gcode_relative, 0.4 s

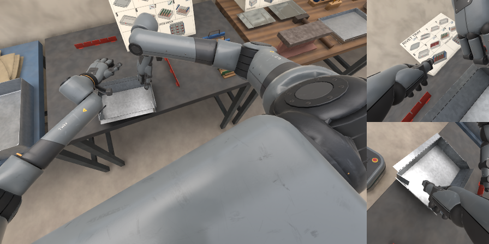R 581 -172 896, -4 -49 -87, 19 85 -49, 0, tips 67 95 79, 27 81 104, 6 85 111, -16 79 105. L 676 9 893, 30 -20 -93, -79 49 -36, 0, tips 67 -95 79, 27 -81 105, 6 -85 111, -16 -79 105. Base. Camera 105 -30 1457, 36 -21 -91, -50 -87 0

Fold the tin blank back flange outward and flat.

T1 G91 G1 X8.9 Y-2.9 Z-0.6 A-0.3 B-0.2 C-0.1 S0.0
T2 G91 G1 X0.3 Y0.4 Z-0.6 A0.2 B-0.4 C-0.2 S0.0
